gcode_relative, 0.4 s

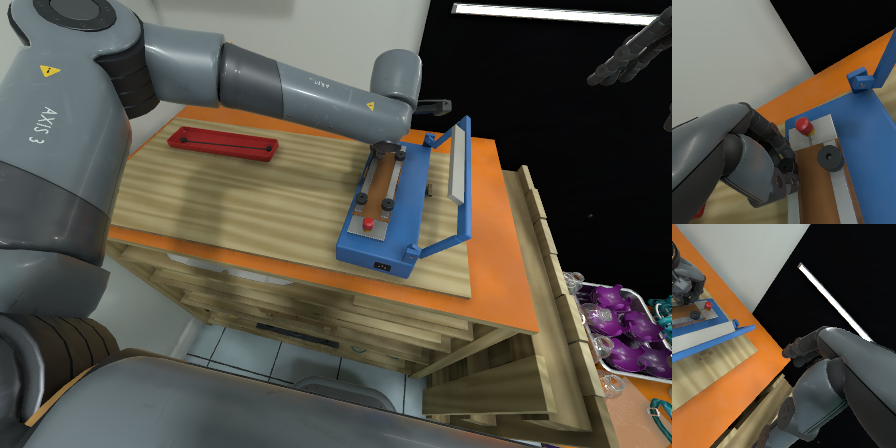R 522 -303 320, 0 0 -100, 97 26 0, 96, tips 17 -13 122, 29 106 123, 6 107 125, -18 107 121. L 637 14 110, 0 0 -100, -97 -24 0, 14, tips 17 -31 123, 25 -62 125, 6 -61 124, -13 -42 58. Base. Camera 123 14 481, 59 12 -80, 19 -98 0

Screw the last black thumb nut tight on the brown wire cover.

T2 G91 G1 X-1.5 Y0.7 Z-0.1 A-0.1 B0.1 C-43.5 S0.0
T2 M100 (middle) 0.0 0.6 -1.1
